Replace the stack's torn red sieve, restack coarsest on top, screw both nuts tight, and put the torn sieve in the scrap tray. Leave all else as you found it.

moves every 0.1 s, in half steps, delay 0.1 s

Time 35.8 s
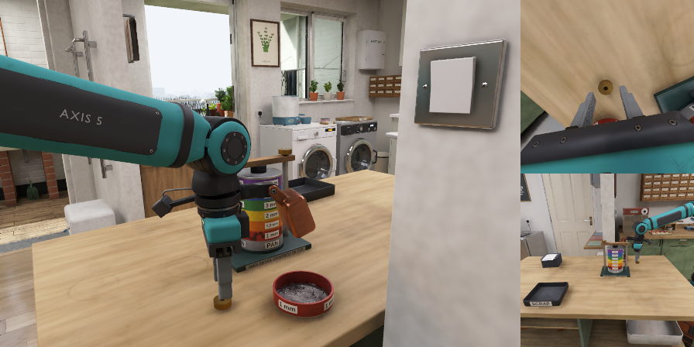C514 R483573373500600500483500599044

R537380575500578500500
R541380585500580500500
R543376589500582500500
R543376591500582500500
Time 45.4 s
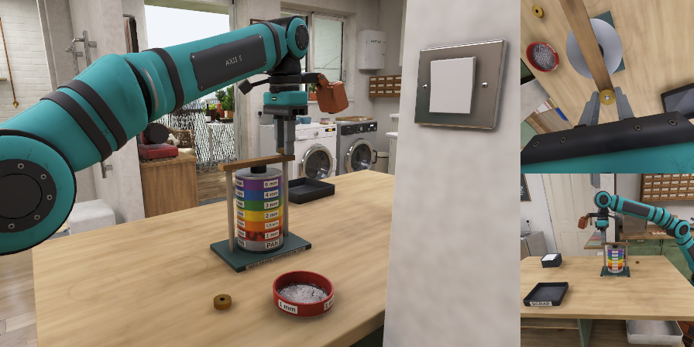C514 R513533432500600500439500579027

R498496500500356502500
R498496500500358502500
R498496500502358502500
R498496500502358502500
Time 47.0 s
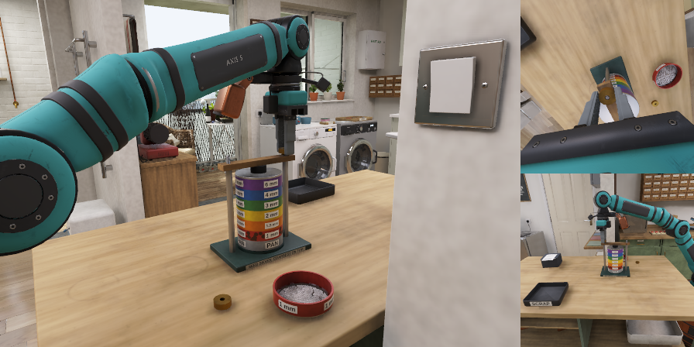C514 R513533432500600500540500408027

hold
hold
R496496499500546500510
R496496499500592500509
R498498498500628500500
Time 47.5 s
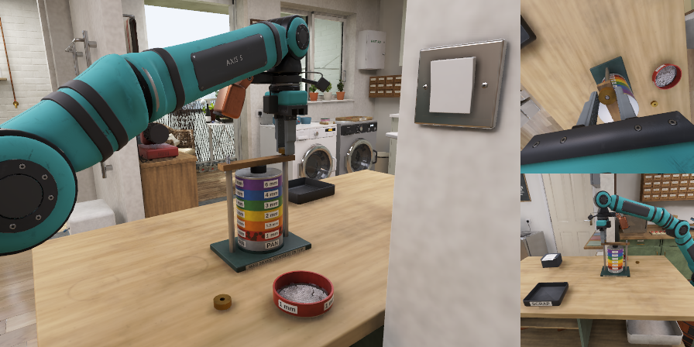C514 R513533432500600500529500404037

R498500498500640502500
R498498498500642500500
R498498498500642500500
R498496498500642500500
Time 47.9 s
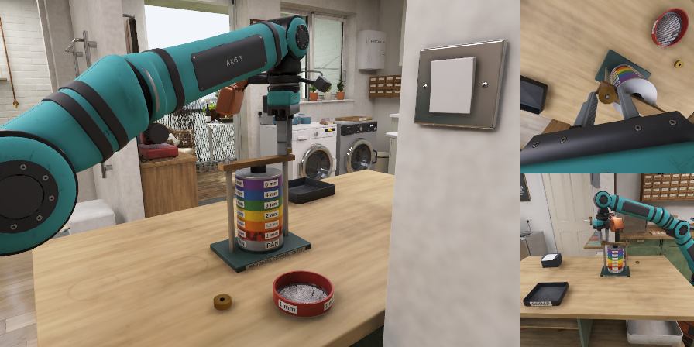C514 R513533432500600500452499412036

R498498498500642500500
R500496498502642500500
R498498498500642498500
R498498498500642498500
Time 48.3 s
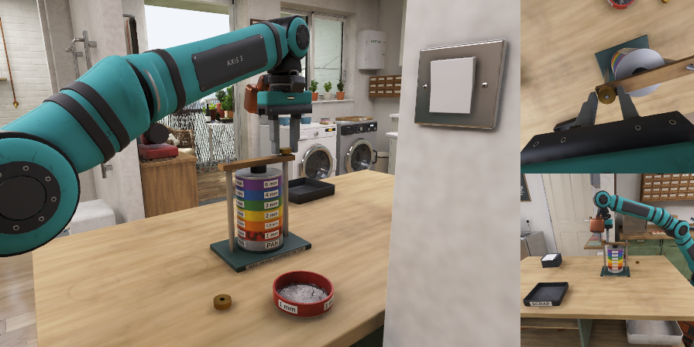C514 R513533432499600500403499475036

R498498498500642500500
R498498498500642500500
R500496498500642500500
R498496498500642498500
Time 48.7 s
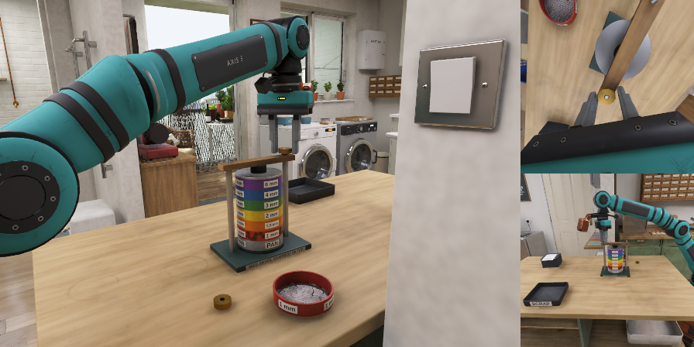C514 R513533432499600500415499553036

R498496498500642498500
R498498498500642498500
R498498498500644500500
R498498498500644500500
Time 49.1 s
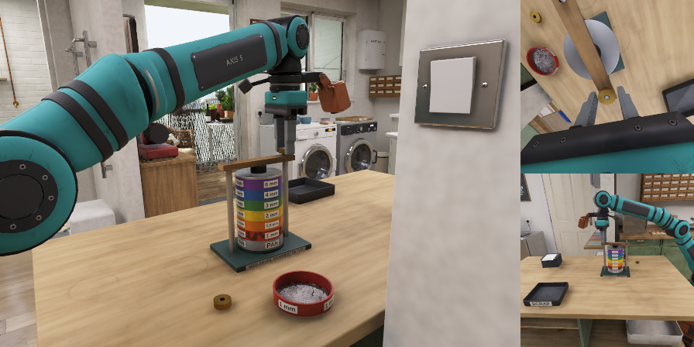C514 R513533432500600500481500598036

R498498498498642500500
R498496498498634500500
R500498498498596500500
R500498498500546500480
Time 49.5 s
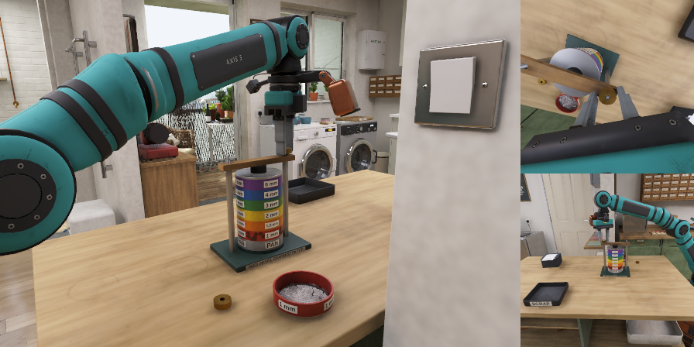C514 R513533432500600500558500582036

R498498498500474500500
R498496498500414500500
R498496498500376500500
R498496498500362500500
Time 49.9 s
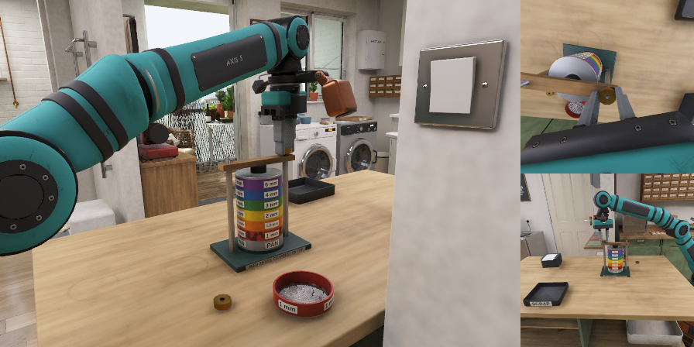C514 R513533432500600500545500589029

R498496498500358500500
R498496498502358500500
R498496498502358500500
R498496498502358500500
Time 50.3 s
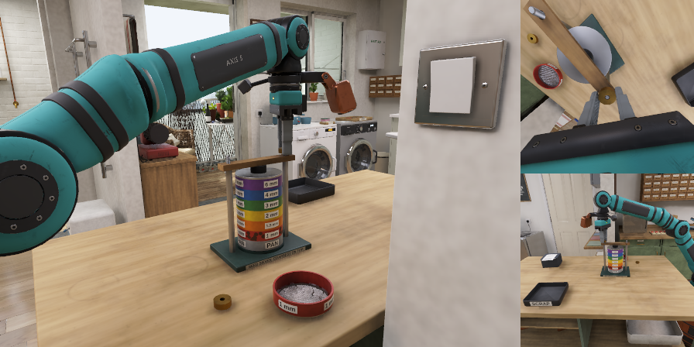C514 R513533432500600500466500594029

R498496500502356500500
R498496500502356500500
R498496500502358500500
R498496500502358502500
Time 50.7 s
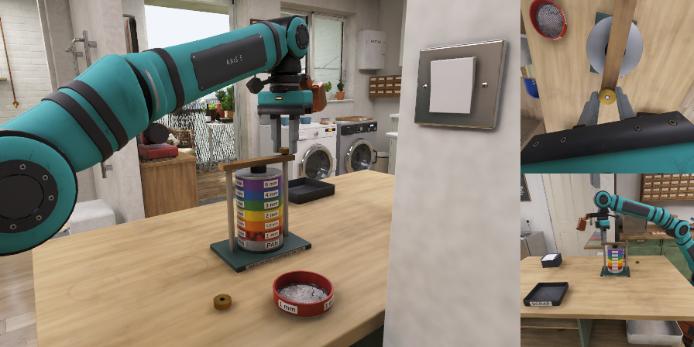C514 R513533432500600500408500539029

R498496500500358502500
R498496500500358502500
R498496500500358502500
R498496500500358502500
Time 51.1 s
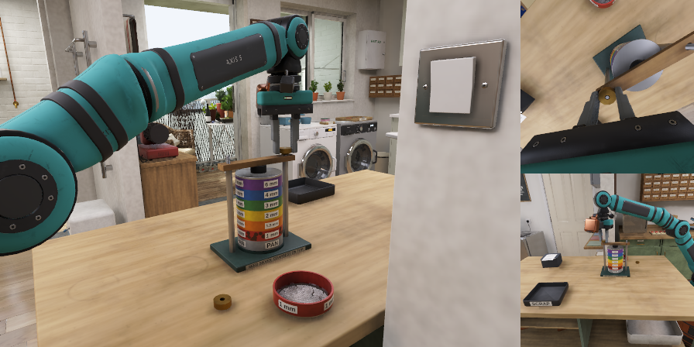C514 R513533432500600500409500459029

R496496501500356502500
R496496501500356502500
R496496499500358502500
R496496499500358502500
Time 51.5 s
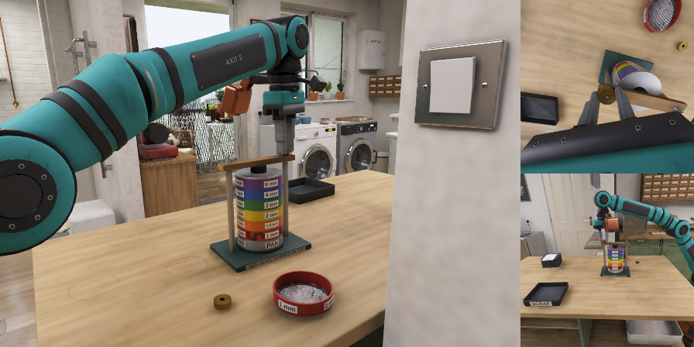C514 R513533432500600500468500405029

R496496499500366500500
R496496499500402500500
hold
hold
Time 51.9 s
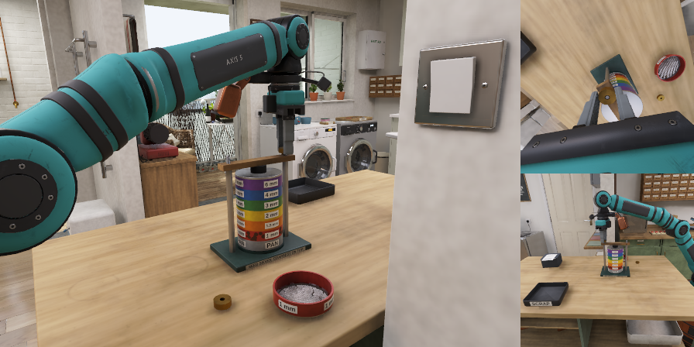C514 R513533432500600500536500407029

hold
hold
hold
R496496499500546500510
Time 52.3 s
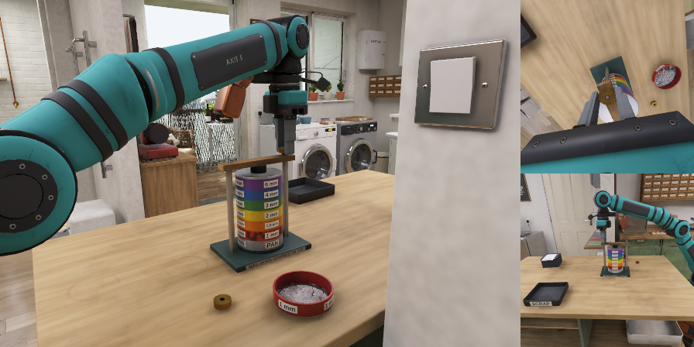C514 R513533432500600500540500408029

R496496499500592500507
R498498498500628500500
R500500500500640500500
R500500498500642500500
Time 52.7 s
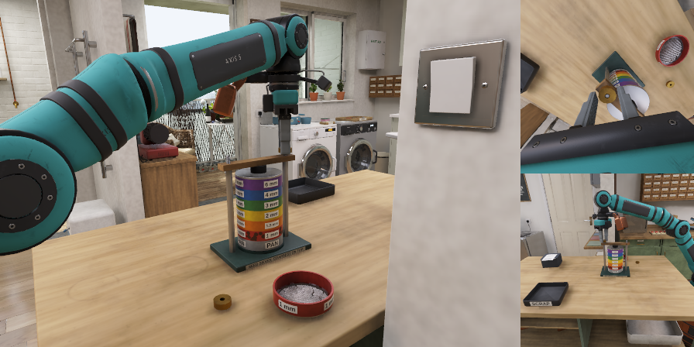C514 R512533432500600500481500402036

R498498498500642500500
R498496498500642500500
R498496498502642500500
R498498498502642500500
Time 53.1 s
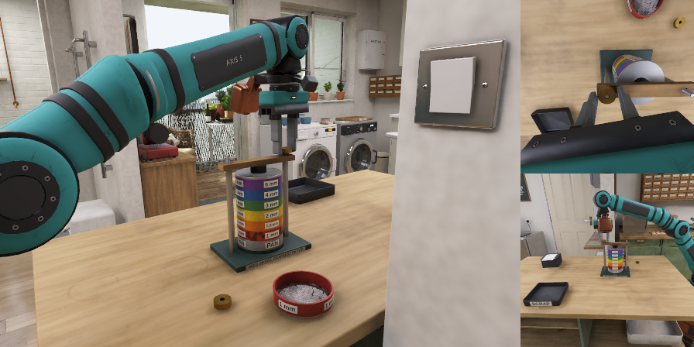C514 R513533432500600499415499447036

R497498496502642500500
R498496498500642500500
R500496498500642500500
R500498498500642500500
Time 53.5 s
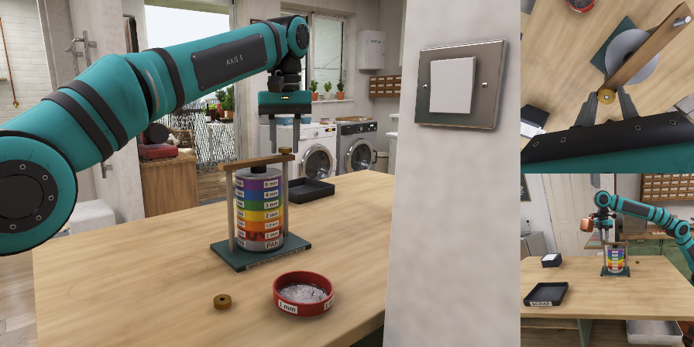C514 R513533432499600500403499525036

R498498498500642498500
R498496498500642498500
R498496498498642500500
R498498498500644500500
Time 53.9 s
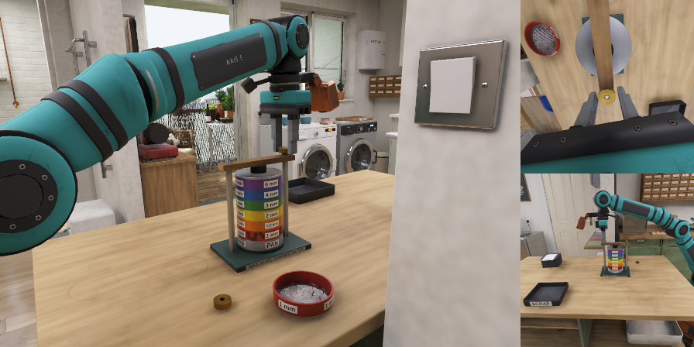C514 R513532432500600500452500588036

R498498498500644500500
R498498498500642500500
R498496498498642500500
R500498498498634500500
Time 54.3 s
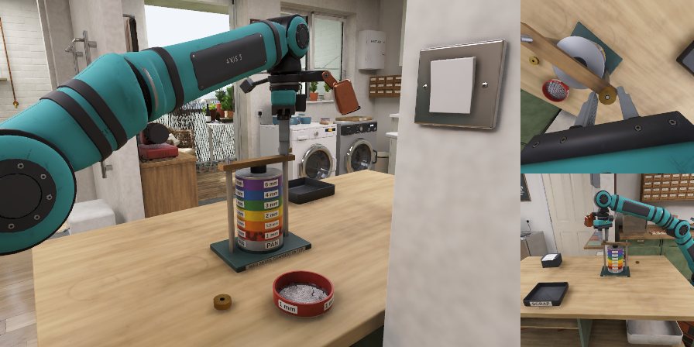C514 R513532432500600501532500595036

R498498498498596500500
R498498498500546500480
R498496498500474500500
R498498498500414500500
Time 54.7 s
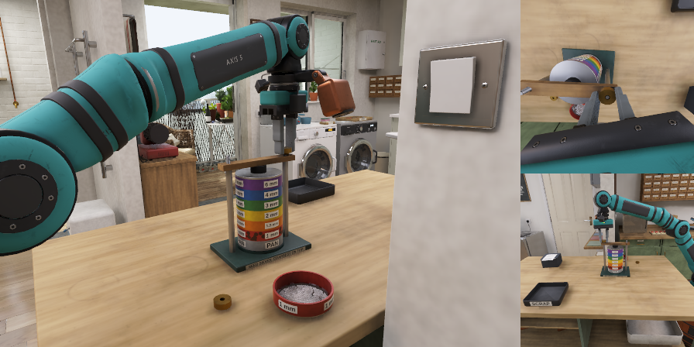C514 R513533432500600500564500577027

R498498498500376500500
R498498498500362500500
R498498498500358500500
R498498498500356500500
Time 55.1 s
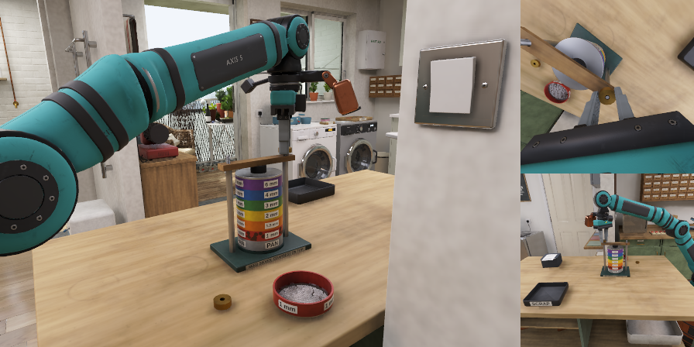C514 R513533432499600500496500600027

R498498498500356500500
R498498500502358500500
R498498500502358500500
R498498500502358500500
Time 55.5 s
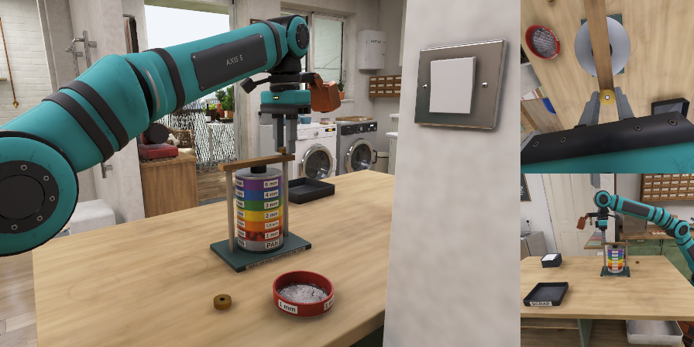C514 R513532432500600500424500565027

R498498500502358500500
R498498500502358500500
R498498500502358500500
R498498500502358502500
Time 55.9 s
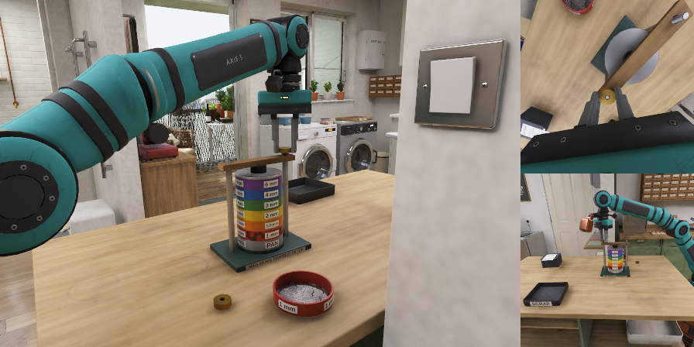C514 R513532432500600500401500489027

R498498500502358502500
R496498501500356502500
R496498501500356502500
R496498501500358502500
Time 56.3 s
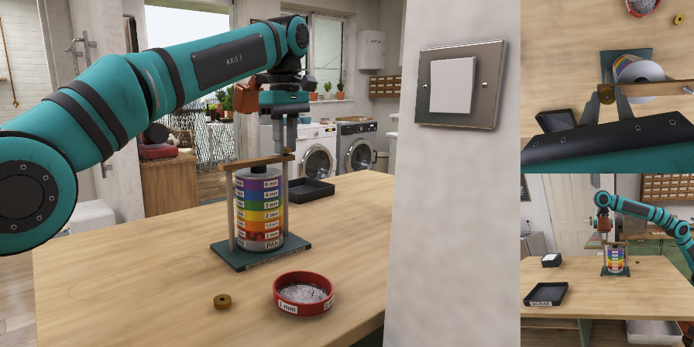C514 R513532432500600500441500419027

R496498501500358502500
R496498499500358502500
R496498499500364502500
R496498499500402502500
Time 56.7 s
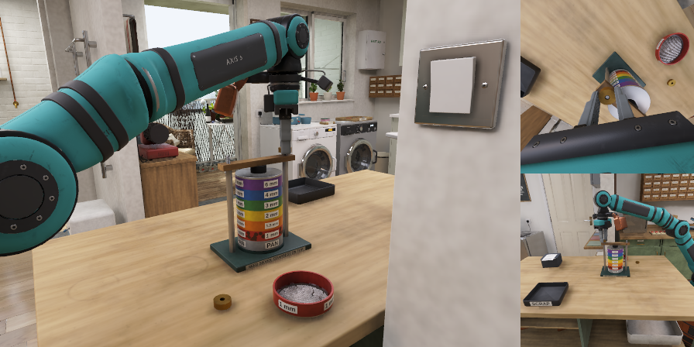C514 R513532432500600500518500402027

hold
hold
hold
hold
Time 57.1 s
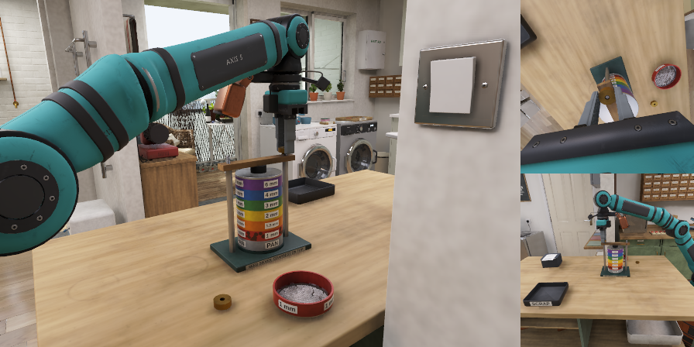C514 R513532432500600500540500408027

hold
R496498499500546500510
R496498499500592500509
R496498499500628502500
R498496498500640502500
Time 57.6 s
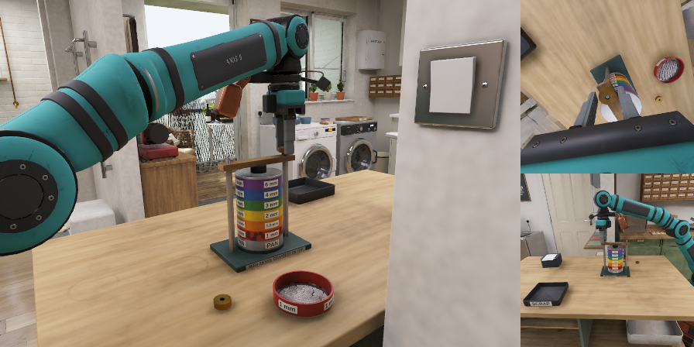C514 R512532432500600500512500401036

R500498498500642502500
R498496498500642500500
R498496498500642500500
R498496498500642498500
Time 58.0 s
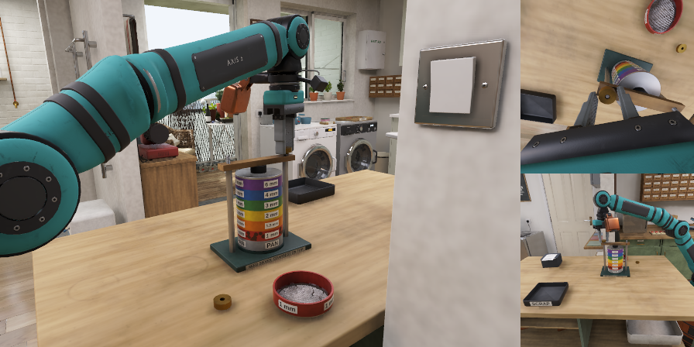C514 R513532432499600500436499423036

R498498498500642500500
R498498498500642498500
R498498498500642500500
R498496498500642498500
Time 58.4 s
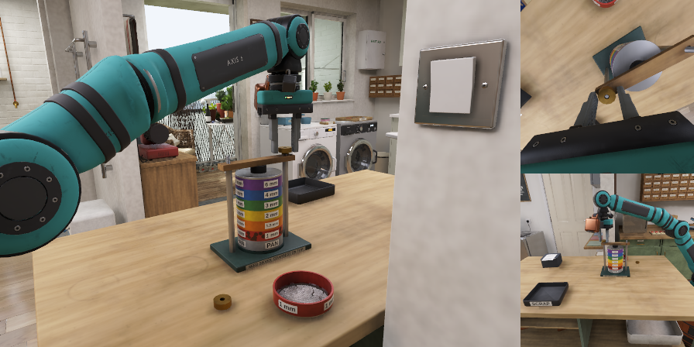C514 R513532432499600500400499495036

R498496498500642498500
R498496498500644498500
R498498498500644500500
R500498498500642500500
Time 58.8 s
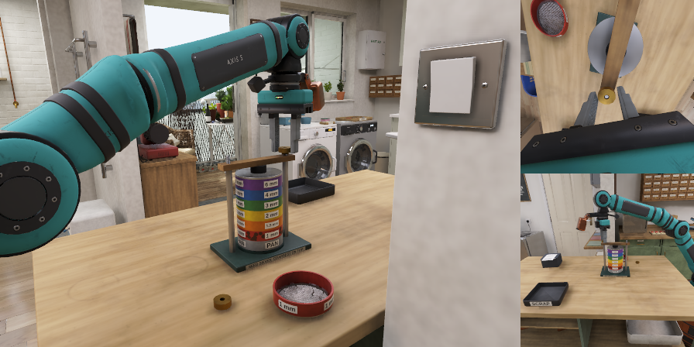C514 R512532432500600500428500570036

R500498498500642500500
R498498498500642498500
R498496498498642498500
R498496498498642500500
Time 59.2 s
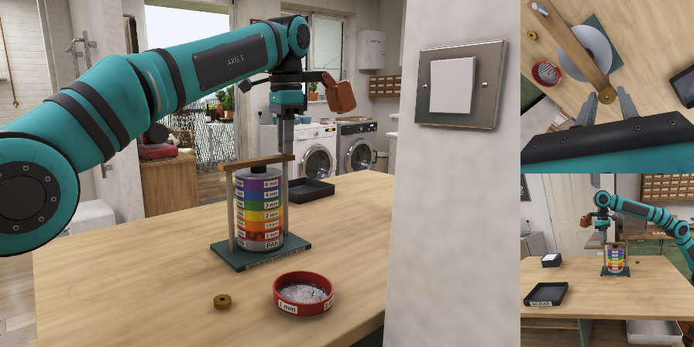C514 R513532432500600500502500600036

R498498498500634500500
R498500498500596500500
R497496496500546500480
R498496498500474500500
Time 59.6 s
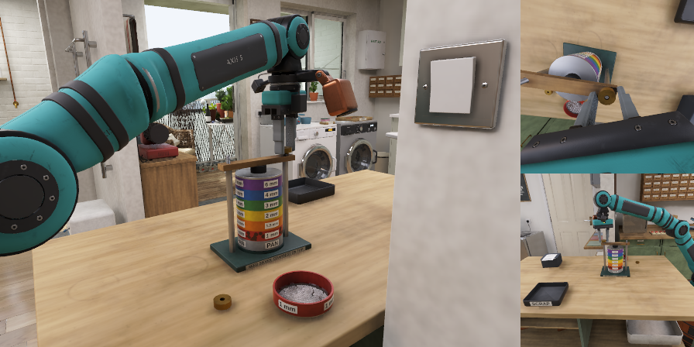C514 R512532432500600500565500576035

R498498498498414500500
R498498498500376500500
R498498498500362500500
R498498498500358500500
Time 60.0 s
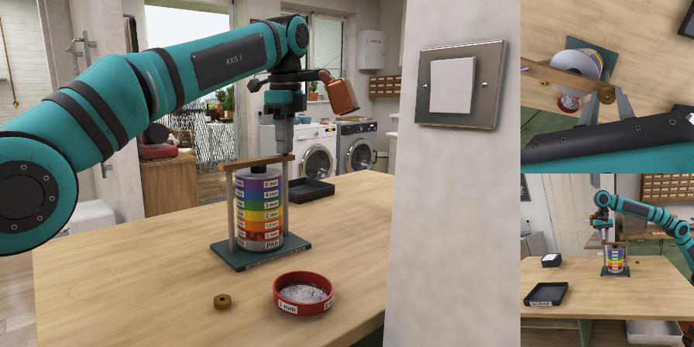C514 R513532432500600500526500597029

R498498498500358500500
R498498498500358500500
R498498500500358500500
R498498500500356500500
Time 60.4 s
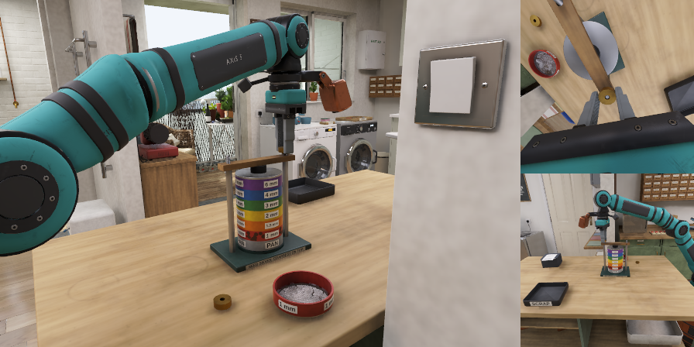C514 R513532432500600500447500585029

R498498500500356500500
R498498500502358500500
R498498500502358500500
R498498500500358502500
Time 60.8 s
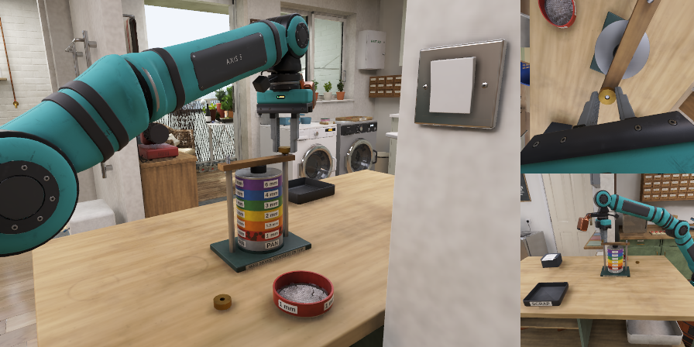C514 R513532432500600500402500519029

R498498500500358502500
R498498500500358502500
R496498501502358502500
R496498501500356502500
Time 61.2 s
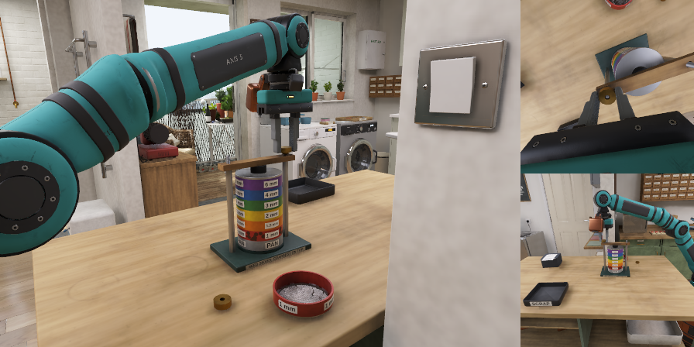C514 R513532432500600500419500442029

R496498501500356502500
R496498501500358500500
R496498501500358500500
R496498499500366500500
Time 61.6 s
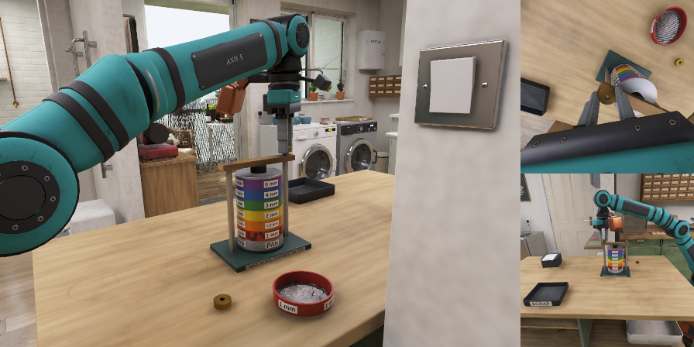C514 R513532432500600500488500401029

R496498499500402502500
hold
hold
R496498499500496500500
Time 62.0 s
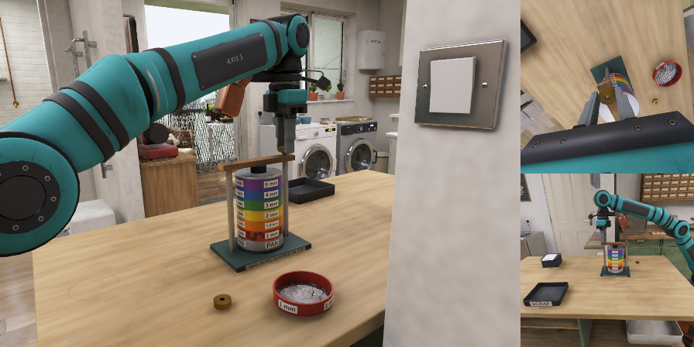C514 R513532432500600500539500408029

hold
hold
R496498499500546500510
R496498499500592500507
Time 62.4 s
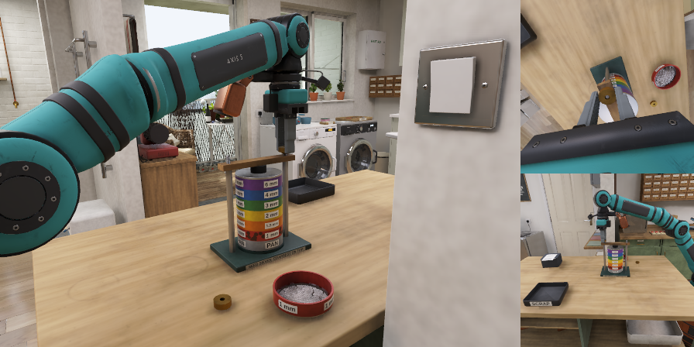C514 R513532432500600500540500408031

R496498499500628500500
R498498498500640500500
R500498498500642500500
R500496498500642500500
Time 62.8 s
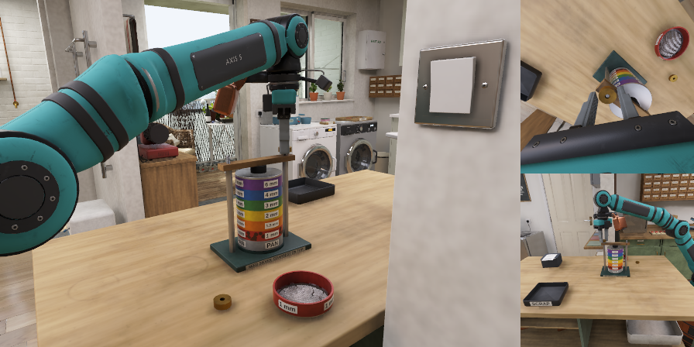C514 R512532432500600500472500404036

R498496498500642500500
R498496498502642500500
R498498498502642500500
R498498498502642498500
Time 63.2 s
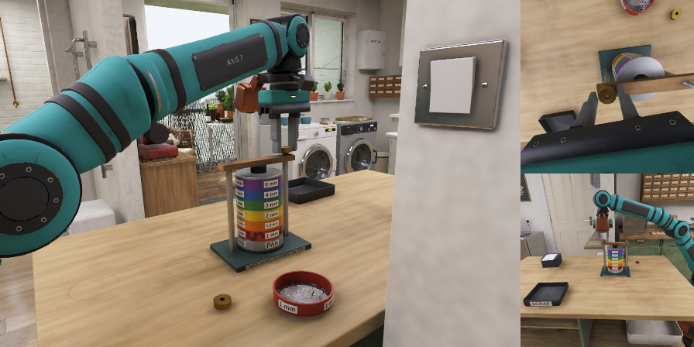C514 R513532432499600500411499455036

R498498498500642500500
R498498498500642500500
R498496498500642500500
R500496498500644498500
